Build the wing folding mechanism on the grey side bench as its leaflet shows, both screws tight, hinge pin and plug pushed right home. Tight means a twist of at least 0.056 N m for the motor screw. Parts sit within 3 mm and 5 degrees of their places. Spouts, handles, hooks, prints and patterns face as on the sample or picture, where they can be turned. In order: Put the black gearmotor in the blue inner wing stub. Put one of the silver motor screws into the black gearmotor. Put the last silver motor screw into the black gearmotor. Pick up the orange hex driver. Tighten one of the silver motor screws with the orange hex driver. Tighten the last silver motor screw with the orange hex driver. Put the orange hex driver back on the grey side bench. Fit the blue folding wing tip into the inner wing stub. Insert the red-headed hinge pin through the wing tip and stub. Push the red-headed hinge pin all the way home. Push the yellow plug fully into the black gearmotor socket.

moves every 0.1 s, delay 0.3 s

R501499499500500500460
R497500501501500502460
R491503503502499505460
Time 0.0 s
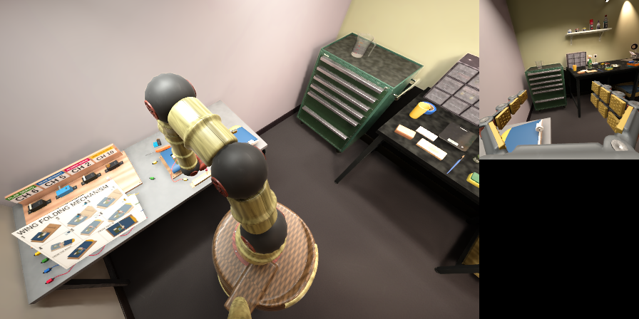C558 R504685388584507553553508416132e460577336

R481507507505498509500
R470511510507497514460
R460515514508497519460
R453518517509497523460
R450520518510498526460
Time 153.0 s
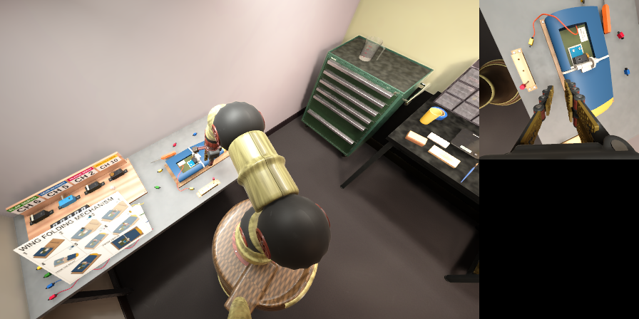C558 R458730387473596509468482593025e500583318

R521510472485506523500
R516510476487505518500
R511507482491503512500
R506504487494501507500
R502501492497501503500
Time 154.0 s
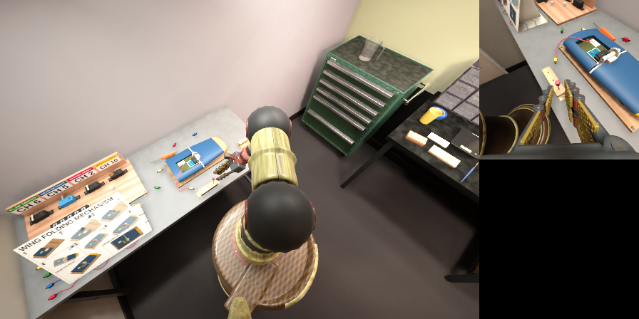C558 R470736370433574489485500599025e515593328

hold
hold
R499499498
R499499497
hold
hold
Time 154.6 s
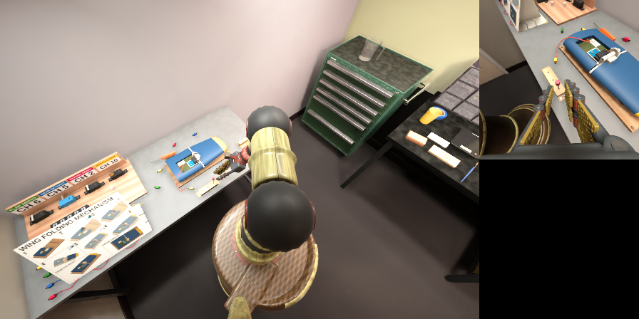C558 R470736370433574489485501599025e515593328

R500500498501500501500
R499502497501500502500
R497504496501500503500
R495506496501501503500
R493507497
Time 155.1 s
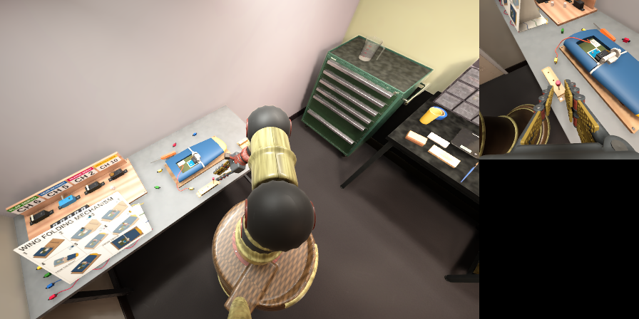C558 R470737369432573490485500599025e515594329

R493506497
R494504497501500500500
R496502498
Re499497517
R500499499
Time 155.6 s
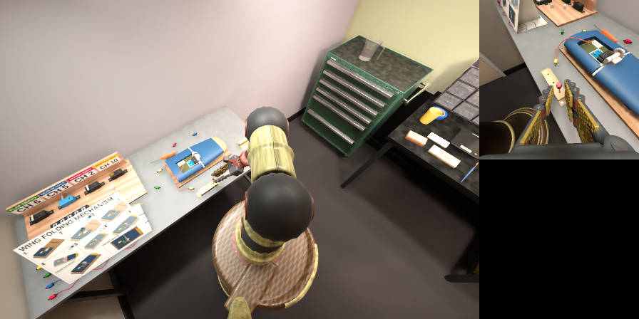C558 R466741368430571491485498599025e514597331

Re500498512
R501499498500500500475
hold
R500498499
hold
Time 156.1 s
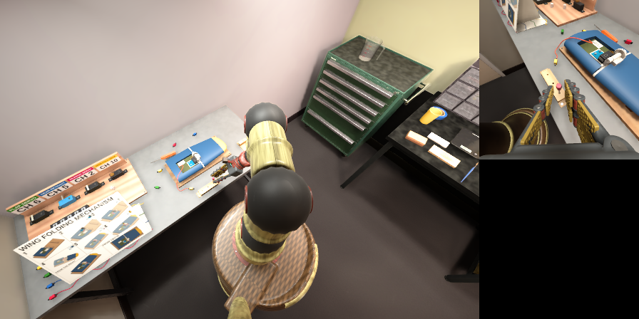C558 R466742368430571491485498599025e514596334

hold
hold
hold
hold
hold
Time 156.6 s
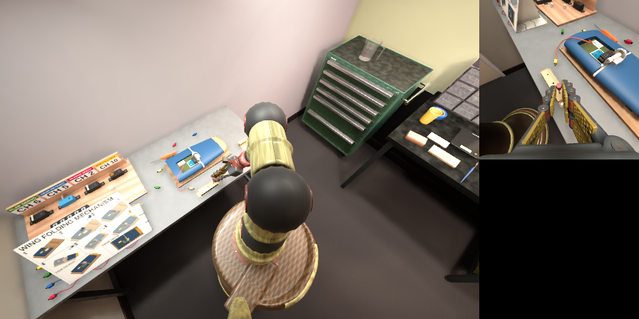C558 R466742368430571491485498599012e514596335

hold
hold
hold
R501495499
R501491499
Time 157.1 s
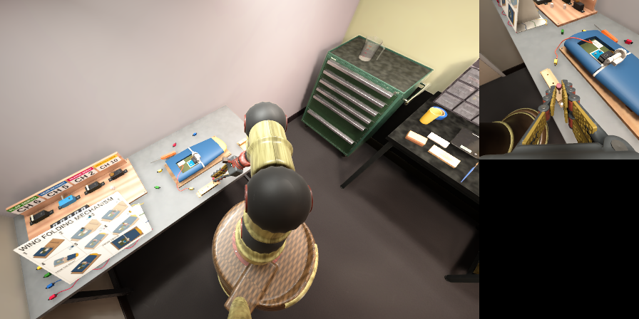C558 R466742368430571491485498599011e514596335

R501486499501499500500
R501483499502498500500
R501482499507496501500
R499484501513492501500
R497489502520488501500
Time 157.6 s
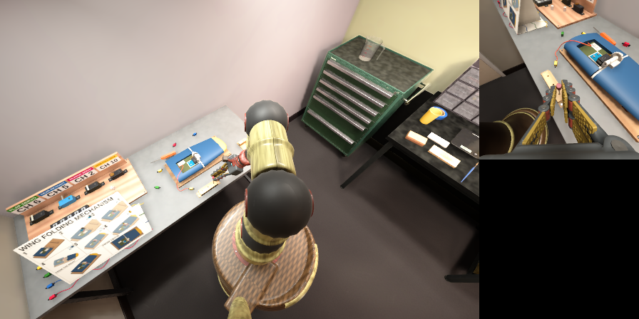C558 R466737368430571491484497599011e514592332

R496495503525484501500
R495498503529482501500
R495500504532482500500
R495501504533481498500
R495501504533481496500
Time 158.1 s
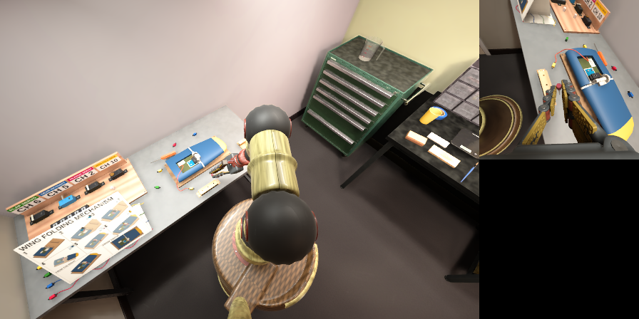C558 R464732370430571503462459583011e514589324

R495500504534481495500
R495500503534481494500
R495501503533481492500
R495501504533482491500
R495500504533482490500
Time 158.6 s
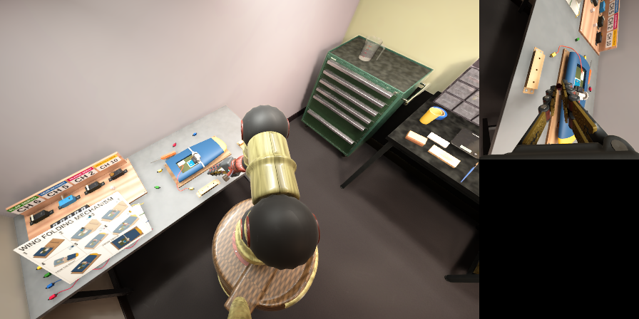C558 R461734373430568522437427527011e512588323

R495501504532482488500
R495502504530484488500
R495503504527486488500
R495504505522489490500
R495505504516492493500
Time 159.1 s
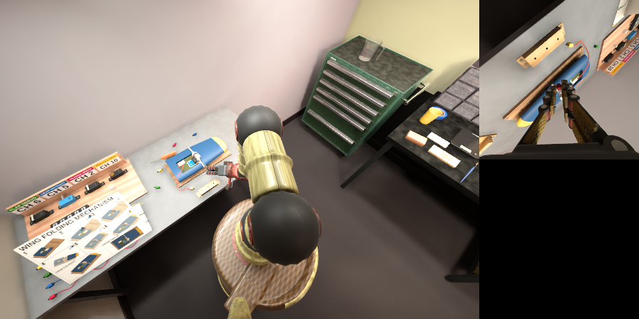C558 R458735376434564539425445463011e508590325

R497505503509495496500
R498504502
R500502501
R501500499501500500500
Re490495539
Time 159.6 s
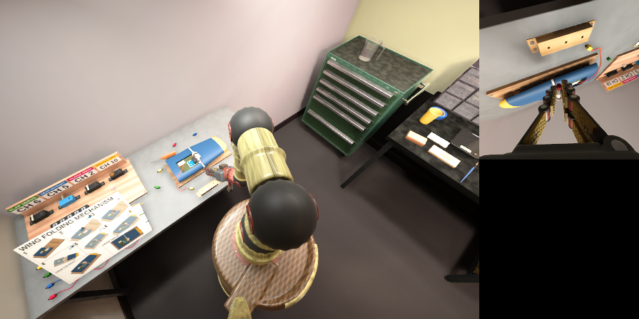C558 R456739378435561546427466442011e505594328

Re490494539
Re490494539
R500498499
hold
Re490494539
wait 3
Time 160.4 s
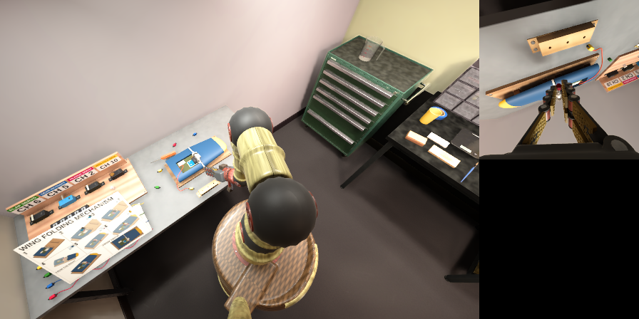C558 R456739379435560546427466441011e505594329

hold
R501498500
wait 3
R499499499
R498500501
R498501503
R497501504
R496501504500501500500
R497501504
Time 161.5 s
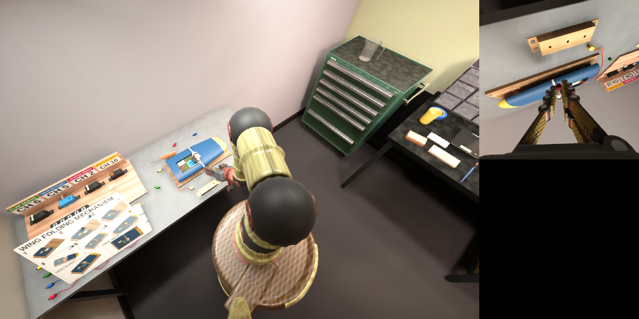C558 R456739380435560546427466441011e504595329

R498501503
R498500502
Re491495528
Re492494527
hold
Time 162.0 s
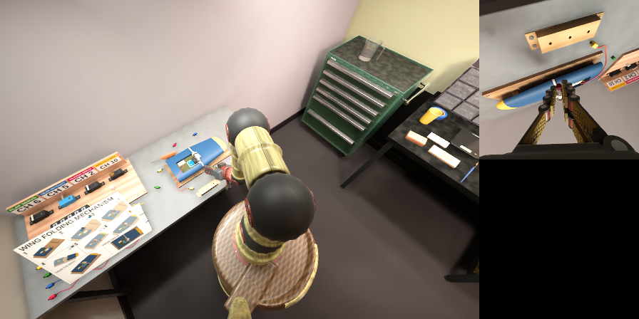C558 R454741382436561547426466442011e503597330

Re494496520
Re494496520
Re494496520
Re494496520
Re494496520
Re494496520
Re494496520
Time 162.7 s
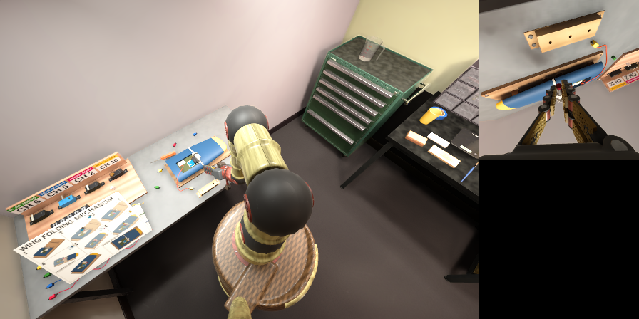C558 R454741382436561547426466442011e502596332

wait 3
R500499500
R499499501
R498499502
R497498503
R497498503
R497498503
R497498503
R497498503
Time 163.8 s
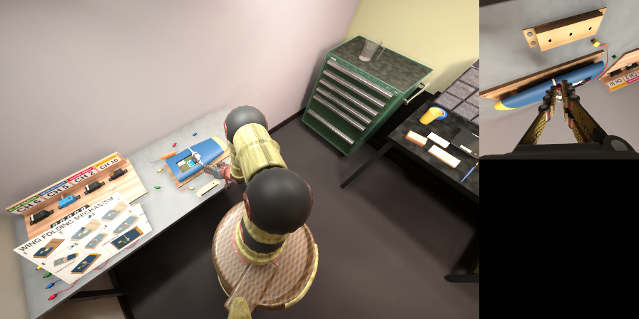C558 R452741384435561547426466442011e502597333

R498498503
R498498503
R497498503
R497498504
R497498503
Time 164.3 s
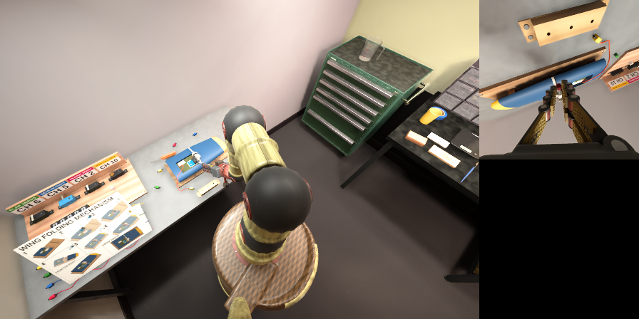C558 R451741386435561547426466442011e501597333

R497498503
R498499503
R498499503
R497498503
R497498503
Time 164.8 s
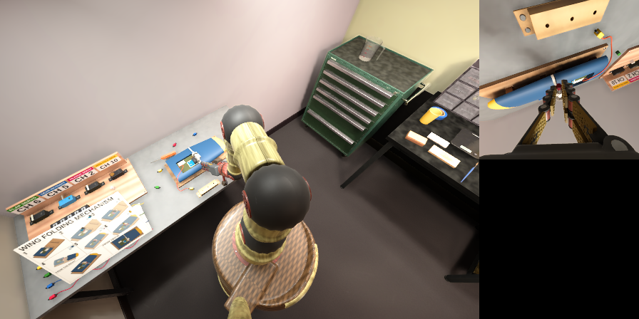C558 R449741388436561547426466442011e500597334

R497498503
R497498503
R497498503
R498498503
R498498503
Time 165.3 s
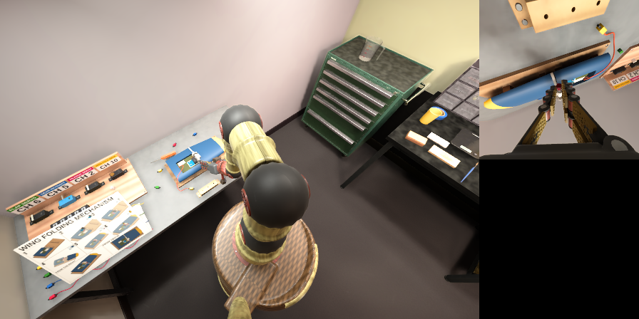C558 R447741390436561547426466442011e499598334

R497498503
R497498503
R497498503
R497498503
R497498503
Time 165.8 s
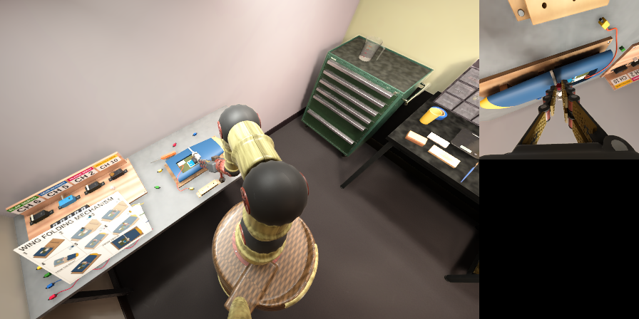C558 R445741393436561547426466442011e498598335

R497498503
R497498504
R496498505
R495498506
R495498506
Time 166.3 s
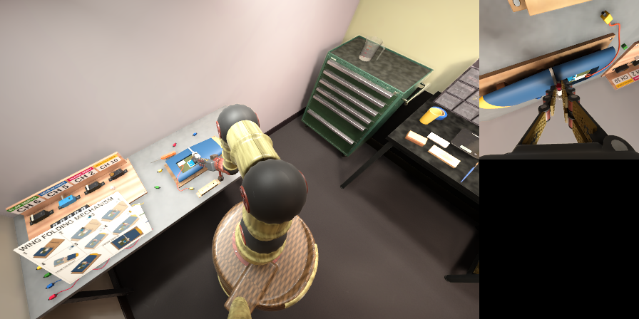C558 R444741395436561546426466442011e497598336

R500499500500500500500
hold
R500499499
hold
hold
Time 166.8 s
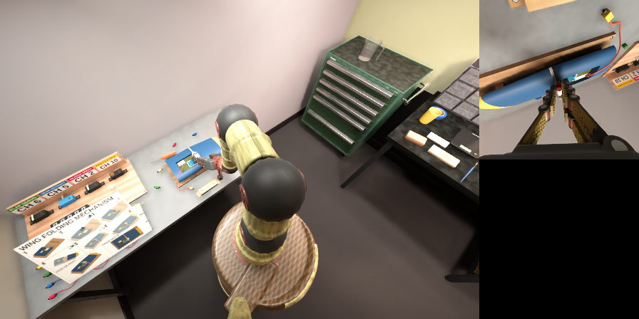C558 R443741396436561546426466442011e496598336

hold
hold
R500499499500500500500
R500499499500499500510
R500499499500499500507e497498506
Re497500505
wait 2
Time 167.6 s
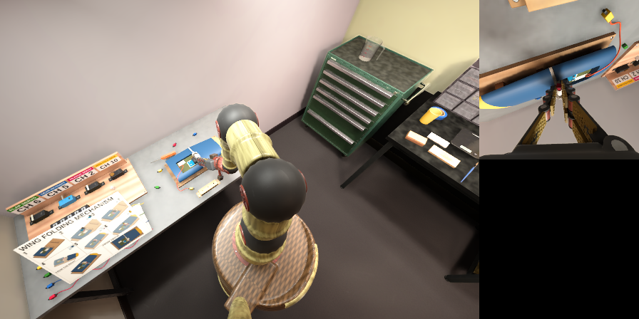C558 R443741395435561546426466442011e497598336

hold
hold
R502499497
R502501494
R503502491
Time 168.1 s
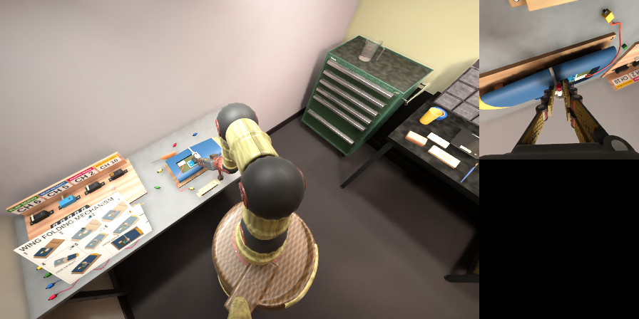C558 R443742395435561545426466441018e497598337

R504502489
R503501488
R502500489
R501499492
R500498495
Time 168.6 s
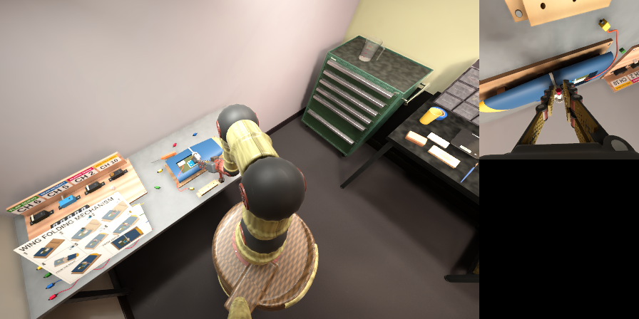C558 R445743391435561545426466441018e497599336

R500498497
hold
R501498499500500500481
hold
hold
hold
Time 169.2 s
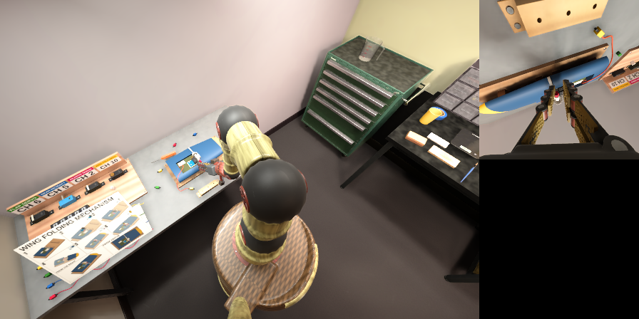C558 R445743389435561545426466442018e497599335

hold
hold
hold
hold
hold
hold
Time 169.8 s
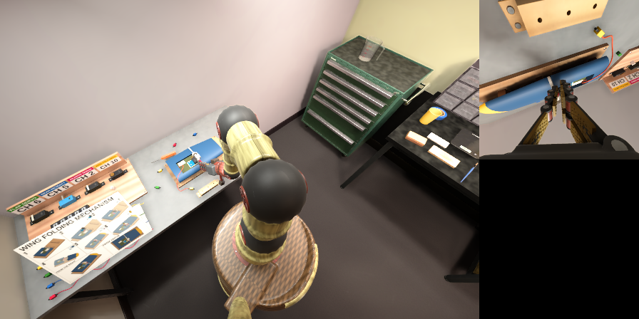C558 R445743389435561545426466442000e497599335

R500498499
R499498500e497502504
R498499501
R497499503
R497499503
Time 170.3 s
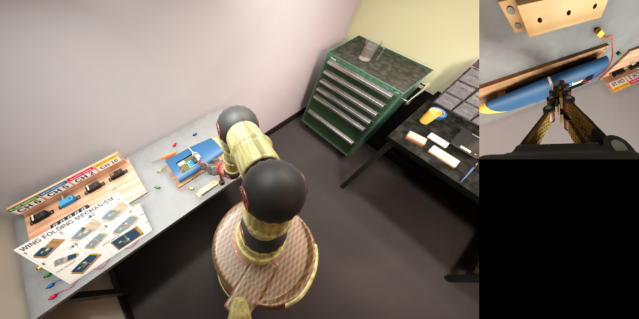C558 R445743389435561545426466442000e497599336

R497498503
R497497504
R495497506
R494497507
R493497509
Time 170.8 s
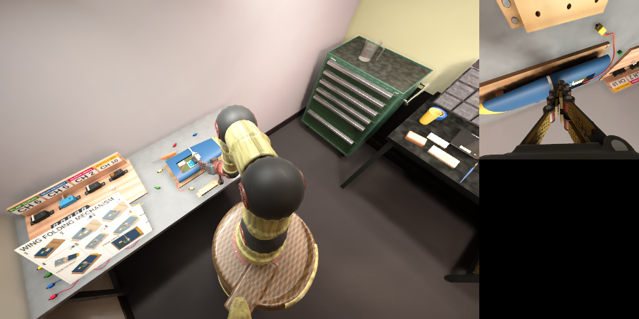C558 R443744390436562545426466442000e495600337

R492497511
R491497512
R492496512
R492496513
R492495514
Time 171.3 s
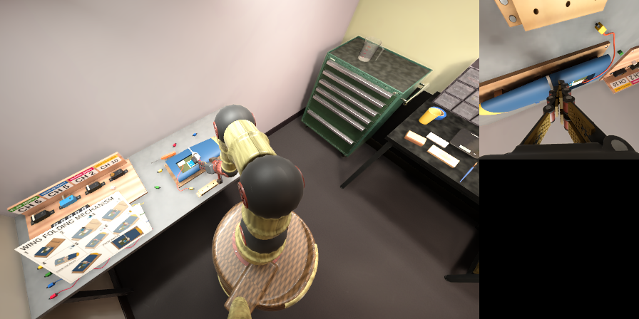C558 R442744392436563545426466442000e494600338

R491495516
R490495516
hold
hold
R493494514
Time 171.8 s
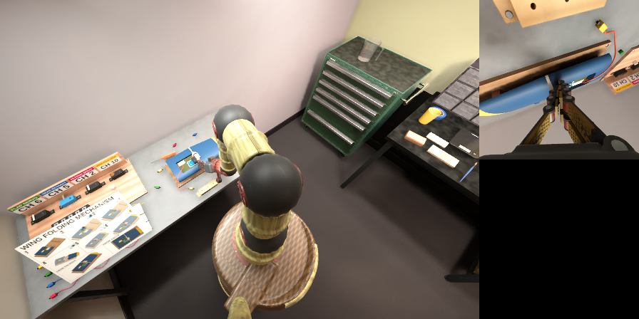C558 R440745393436563544426466442000e493600339

R495493510
R499492504
R503490497501499502521
R505490490498496501500
R503492483494492500500
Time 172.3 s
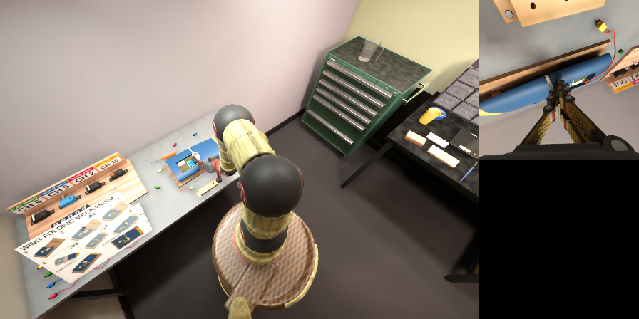C558 R442744392436563544426466442000e494599337

R499499476488487497500
R492502477485483494500
R488505478485479489500
R486507478486476484500
R485506478490475480500
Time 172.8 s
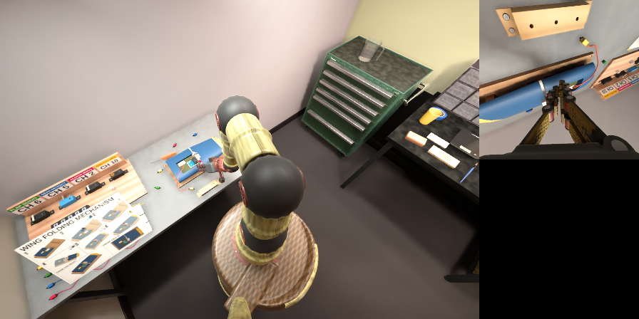C558 R441743383433571522436459436007e495593341

R485506478494474479500
R486505479497474480500
R488505480499476480500
R489505482501477480500
R490504483504478481500
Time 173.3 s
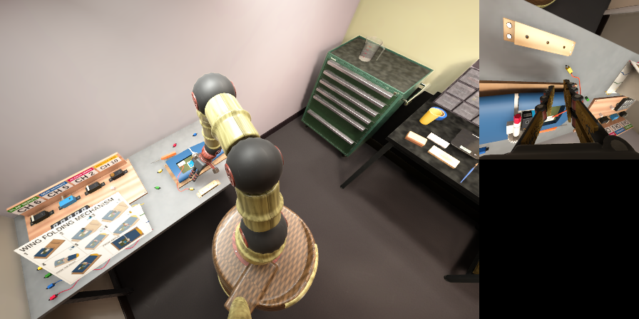C558 R434747371461591483457466416021e477585350

R490504484506479482500
R490503485509480483500
R491503487512481483500
R492502490512484487500
R494501493510488491500
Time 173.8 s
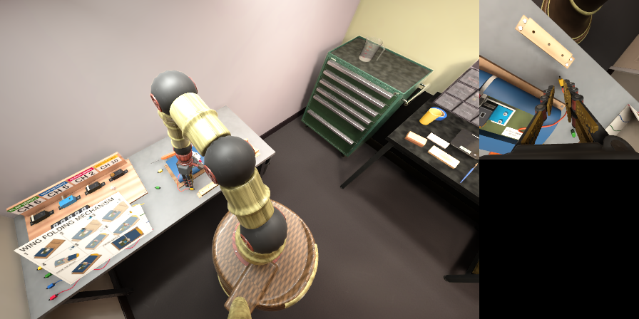C558 R429750363502599484485484402021e454584345

R498500496506494495500
hold
hold
hold
hold
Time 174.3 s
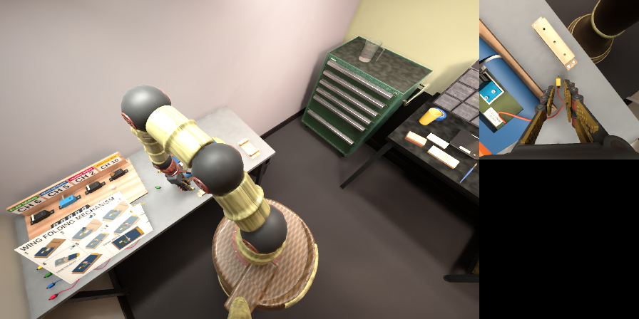C558 R427751361519598500502500400021e444585336

hold
R501501499
R501504500
R502508500
R502509500500501500500
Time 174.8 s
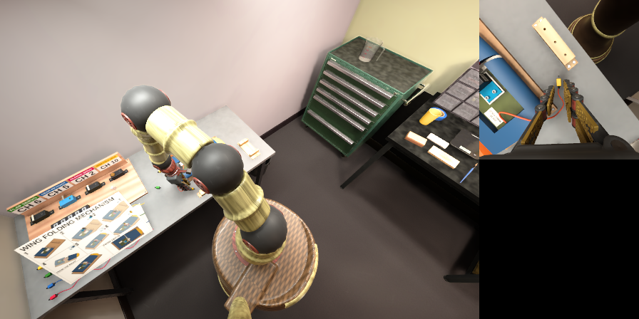C558 R426751360518598500501500400021e444585336

R501509500
R501508500
R502506500
R501503500
hold
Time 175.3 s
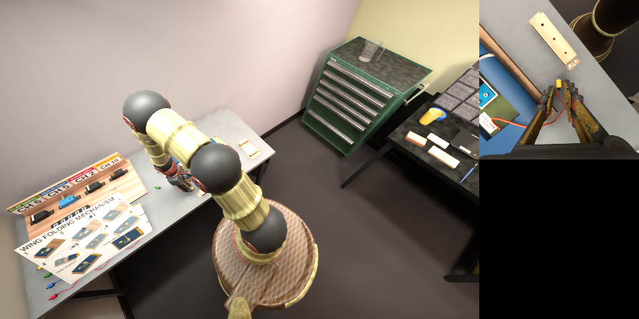C558 R426757360519598500501500400021e442590338

Re494501507
R502499500500500501479
hold
hold
hold
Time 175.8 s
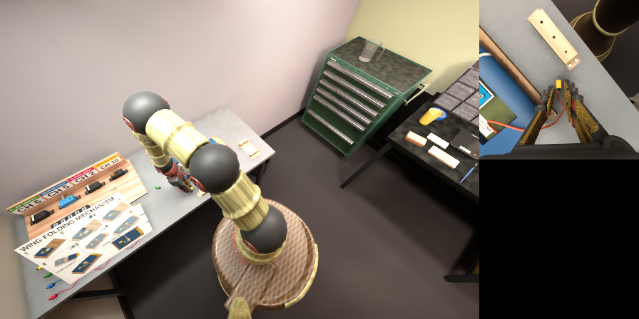C558 R426758360518598500501500400021e441591339

hold
hold
hold
hold
hold
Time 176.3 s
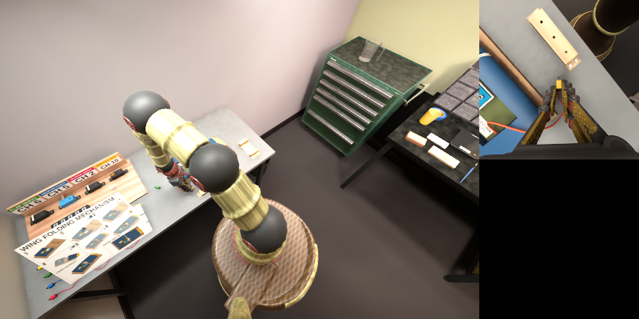C558 R427758360518598500501500400011e441591339

hold
hold
hold
hold
hold
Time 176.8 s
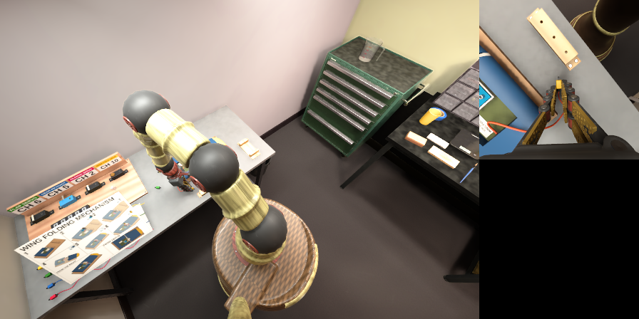C558 R427758360518598500501500400010e441591339

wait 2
R502493500
R502486500
R501477501500501501500
R502472503499503504500
R503471507499506510500
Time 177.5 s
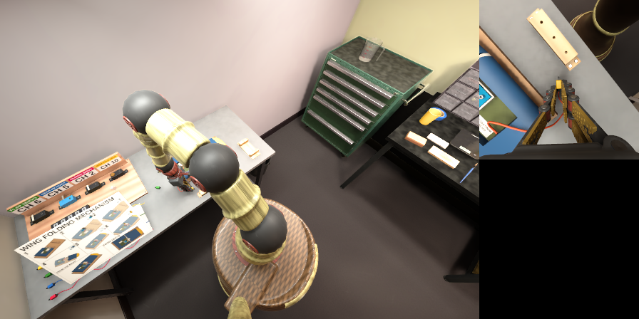C558 R427756360518598500501500400010e443588338

R504474512501509515500
R506480518508513518500
R507486521514515518500
R506489521517514519500
R504490521518514520500
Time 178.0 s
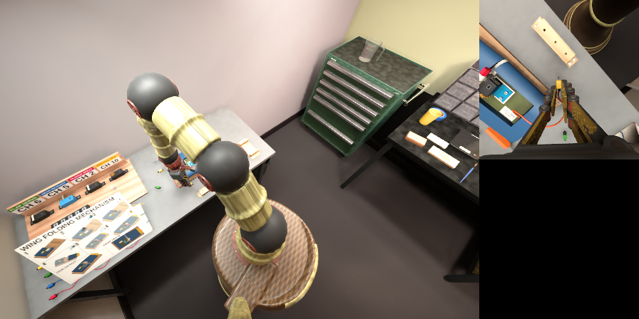C558 R427743365500600501489501401010e455574338

R506490523518514521500
R507489523518514523500
R507489523517513526500
R506489523516513527500
R506489522515512529500
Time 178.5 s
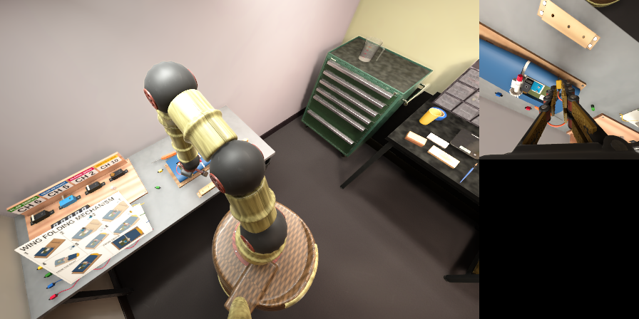C558 R430737377469588535459521411010e464574340

R506489522515510530500
R506490520514509529500
R506492518513508527500
R505497514511506523500
R504502509508504517500
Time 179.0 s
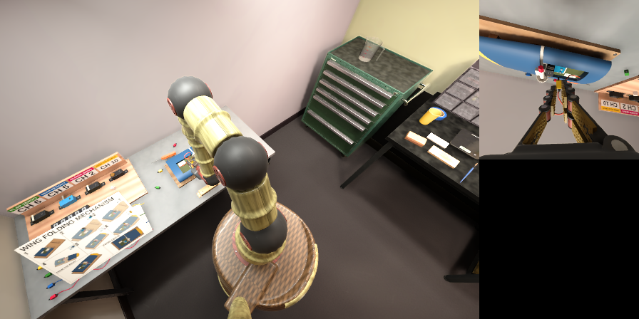C558 R433732390444550566430514430010e468596352

R502504504504502510500
R500505500502501505500
R499503498e497510498
Re498504497
hold
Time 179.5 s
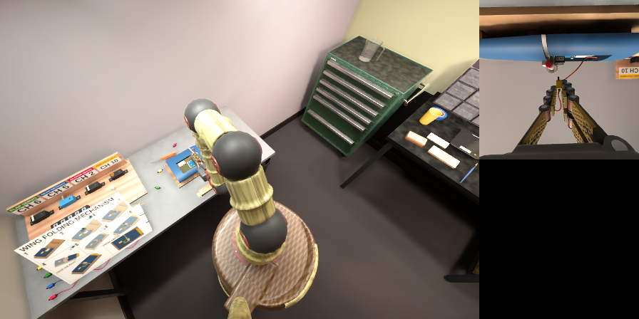C558 R435732396439521576422501437010e470615357

hold
hold
hold
hold
hold
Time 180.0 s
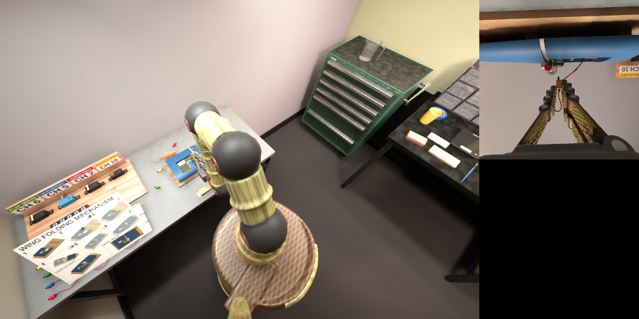C558 R435731396439520577422501438010e470614356

hold
R500500498
R500502498
R500504499500500501500
R501506499499500501500
R501507499
R501506499
R501505499
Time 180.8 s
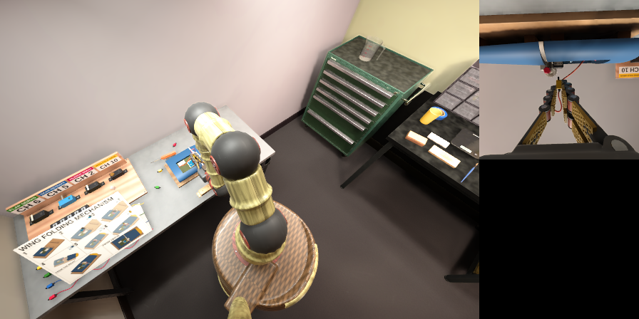C558 R435733396439520576422500438010e469617357

R500503498
hold
hold
hold
hold
